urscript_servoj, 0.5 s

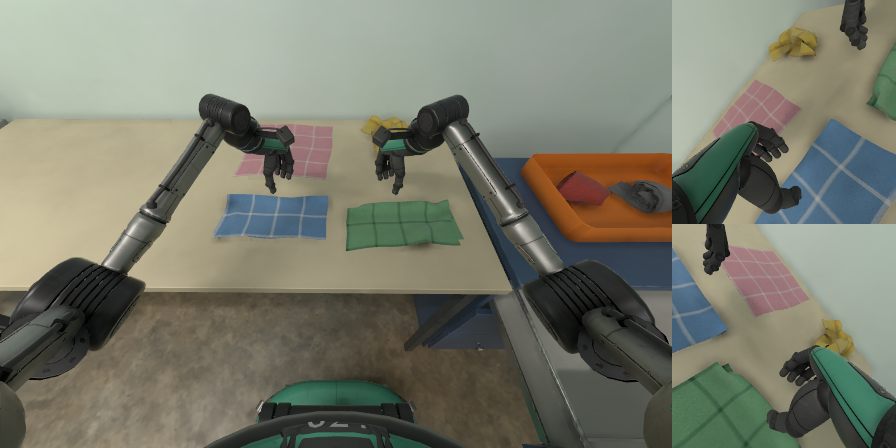R joints 48 22 -31 87 35 -83 9, 592 -129 860, -14 -2 -99, 93 35 -14, 50, tips 15 15 124, 21 79 126, 4 79 125, -12 80 122, -28 81 109. L joints 49 23 -31 86 37 -83 7, 596 140 859, -14 3 -99, -92 36 14, 50, tips 15 -14 124, 21 -79 126, 4 -79 125, -13 -80 122, -27 -82 109. Torso joints 240. Base. Head 0 45. Camera 136 0 1283, 61 0 -79, 0 -100 0
servoj([0.8437, 0.3781, -0.5428, 1.5171, 0.6193, -1.4572, 0.1603]) # right
rq_move(123) # right
set_thumb([0.015, 0.015, 0.124]) # right
set_index([0.021, 0.079, 0.126]) # right
set_middle([0.004, 0.079, 0.125]) # right
set_ring([-0.012, 0.080, 0.122]) # right
set_little([-0.028, 0.081, 0.109]) # right
servoj([0.8557, 0.3993, -0.5473, 1.4988, 0.6450, -1.4415, 0.1296]) # left
rq_move(123) # left
set_thumb([0.015, -0.014, 0.124]) # left
set_index([0.021, -0.079, 0.126]) # left
set_middle([0.004, -0.079, 0.125]) # left
set_ring([-0.013, -0.080, 0.122]) # left
set_little([-0.027, -0.082, 0.109]) # left
set_torso([0.240])
set_base([0.000, 0.000, 0.0000])
set_head([0.0013, 0.7862])

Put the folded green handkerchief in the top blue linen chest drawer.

servoj([0.7993, 0.4475, -0.5113, 1.5285, 0.8410, -1.4035, -0.1928]) # right
set_thumb([0.015, 0.014, 0.124]) # right
set_index([0.021, 0.080, 0.126]) # right
set_ring([-0.012, 0.079, 0.122]) # right
set_little([-0.028, 0.082, 0.109]) # right
servoj([0.8222, 0.4535, -0.5230, 1.4932, 0.8536, -1.3847, -0.2189]) # left
rq_move(122) # left
